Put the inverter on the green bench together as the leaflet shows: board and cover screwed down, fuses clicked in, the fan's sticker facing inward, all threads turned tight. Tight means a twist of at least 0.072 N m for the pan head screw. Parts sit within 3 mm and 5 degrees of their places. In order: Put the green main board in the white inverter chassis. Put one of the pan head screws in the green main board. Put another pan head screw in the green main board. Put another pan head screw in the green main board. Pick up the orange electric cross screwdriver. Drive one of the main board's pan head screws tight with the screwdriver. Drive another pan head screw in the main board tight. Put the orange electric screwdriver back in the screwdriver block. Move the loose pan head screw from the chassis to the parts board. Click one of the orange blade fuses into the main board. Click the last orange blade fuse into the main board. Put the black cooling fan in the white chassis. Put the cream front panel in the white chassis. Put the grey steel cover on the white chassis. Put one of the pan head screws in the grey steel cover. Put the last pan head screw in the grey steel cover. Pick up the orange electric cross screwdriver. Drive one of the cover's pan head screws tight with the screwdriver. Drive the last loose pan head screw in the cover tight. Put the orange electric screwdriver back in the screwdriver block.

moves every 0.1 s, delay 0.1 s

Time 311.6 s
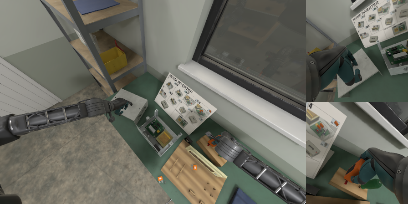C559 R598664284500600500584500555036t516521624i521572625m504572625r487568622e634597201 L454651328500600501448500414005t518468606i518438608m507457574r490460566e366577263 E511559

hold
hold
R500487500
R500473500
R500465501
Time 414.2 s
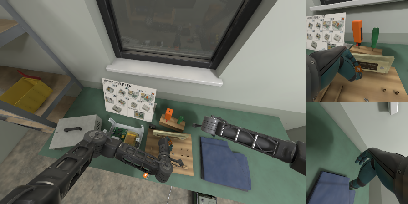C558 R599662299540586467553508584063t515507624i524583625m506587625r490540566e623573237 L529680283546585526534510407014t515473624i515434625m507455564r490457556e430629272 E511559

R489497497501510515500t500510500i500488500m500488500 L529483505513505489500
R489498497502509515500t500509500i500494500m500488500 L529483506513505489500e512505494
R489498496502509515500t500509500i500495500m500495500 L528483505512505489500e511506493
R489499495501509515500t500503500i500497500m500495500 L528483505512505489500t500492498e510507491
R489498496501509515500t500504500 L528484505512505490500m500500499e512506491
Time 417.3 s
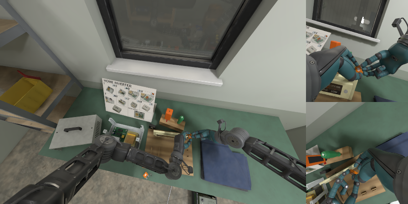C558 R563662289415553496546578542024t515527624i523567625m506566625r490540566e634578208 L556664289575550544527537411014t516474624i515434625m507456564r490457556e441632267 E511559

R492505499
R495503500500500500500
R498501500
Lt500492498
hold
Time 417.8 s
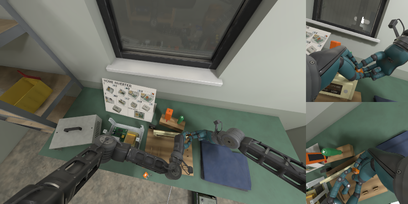C558 R560663289415553496546578543024t515527624i523567625m506566625r490540566e634580210 L556664289575550544527537411014t516474624i515434625m507456564r490457556e441632267 E511559

hold
Rt500505500i500496500m500495500
hold
Rt500505500i500496500m500495500
Rt500504500i500496500m500495500
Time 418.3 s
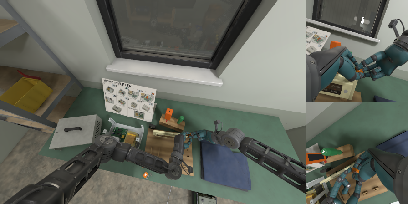C558 R560663289415553495546578543017t515531624i524564625m506562625r490540566e634580210 L556664289575550544527537411014t516474624i515434625m507456564r490457556e441632267 E511559

Rt500504500i500496500m500495500
Rt500504500i500496500m500495500
Rt500504500i500496500m501500500
Rt499500500i500496500
Ri500495500m500500499
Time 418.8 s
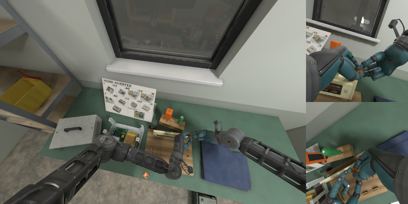C558 R560663289415553496546578543007t515536625i524558625m507558626r490540566e634580210 L556664289575550544527537411014t516474624i515434625m507456564r490457556e441632267 E511559

Rt500505498i500499499m499496498
Rt502515495i499495498m499492497r500500498
Rt503523491i498492496m499489495r500500497
Rt503523491i498490496m499489495
Rr500500497
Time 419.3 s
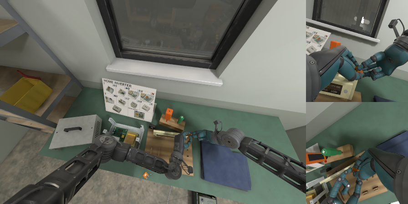C558 R560663289415553496546578543004t515538624i524557625m506557625r490540564e634580210 L556664289575550544527537411014t516474624i515434625m507456564r490457556e441632267 E511559

Rm500489495r500500497
hold
Rr500500497
Lt500496499i500504499
Lt501500500i500501500
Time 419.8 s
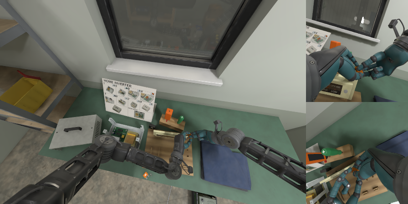C558 R560663289415553495546578543004t515538624i524556625m507557625r490541559e634580210 L556664289575550544527537411014t516474624i515434625m507456564r490457556e441632267 E511559

Ri497490496r500501498 Lt500502500i500498500
Lt500504500i500496500
Lt499508500i500492500m500501503r500501502
Rr500501499 Lt499506500m500501506r500501505
Lm500501507r500501505
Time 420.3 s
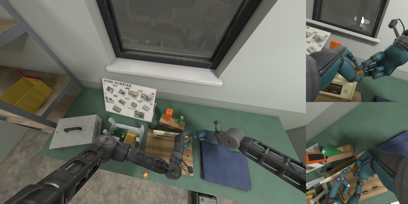C558 R560663289415553496546578543004t515538624i523557625m507557625r490542557e634580210 L556664289575550544527537411023t515480624i515428625m507456566r490458558e441632267 E511559

Lm500500506r500501505
Lm500500504r500501504
Lr500501504
Lm500500502
hold
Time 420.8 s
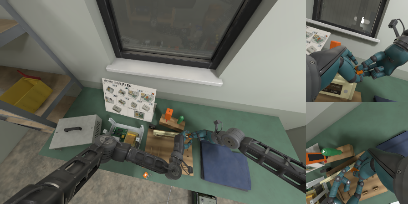C558 R560663289415553496546578543004t515538624i523557625m507557625r490542557e634580210 L556664289575550544527537411026t515482624i515425626m507457573r490459565e441632267 E511559

hold
L495496497
L489492494
L486491493
L487492493
L493495495
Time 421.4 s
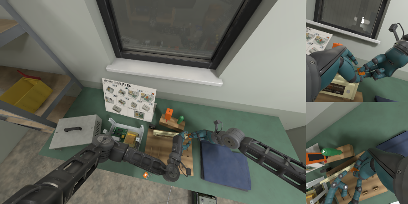C558 R560663289415553495546578543004t515538624i523557625m507557625r490542557e634580210 L552661287575550544527537411026t515482624i515425626m507457574r490459566e438632268 E511559

hold
L500500500
hold
hold
R499498501502497498500 L491495496
R498495502504493496500 L482490493500500501500
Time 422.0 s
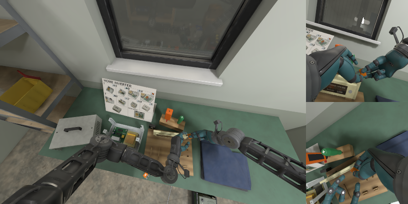C558 R560663289415553495546578543004t515538624i523557625m507557625r490542557e634580210 L550660285575550544527537411026t515482624i515425626m507457574r490459566e436633268 E511559

R496492503506489494500 L469489500499503505500e470489512
R496490504508487493500 L461490510498506510500e458480519
R495489505509486493500 L456492519497507513500e450472520
R495489504509485493500t502521492r500501499 L455494521497508514500e448468517
R496490503508485492500 L455495522497508515500e448463514
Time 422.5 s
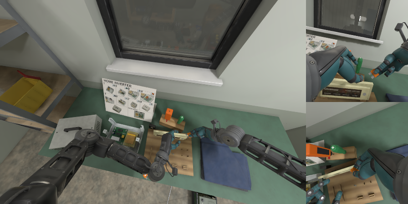C558 R559660290423563486544567560004t515538624i523557625m507557625r490542557e633578212 L533655287571560537516537409026t515482624i515425626m507457574r490459566e418625274 E511559

R495490504508485492500 L455495523497508515500e450460510
R495489505509485492500 L455494524497508515500e452458505
R495490504509485493500 L455495523497509515500e454457500
R495490503508486493500 L456495522496509515500e457457495
R495489503508486492500 L456495523496508515500e461458491
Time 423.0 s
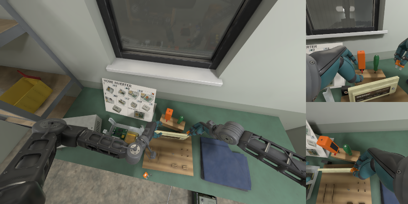C558 R557655292438576478533550580004t515538624i523557625m507557625r490543556e633577214 L509653299556579524492533406026t515482624i515425626m507457574r490459566e392604278 E511559

R495489503509486492500 L456495523497508515500e465459488
R495490503509485492500 L456495523497508516500
R495490502508485492500 L456495522497508516500
R495490503508485493500t502520492m499488494 L456495523496508515500
R495490503508486493500 L456496523496509515500
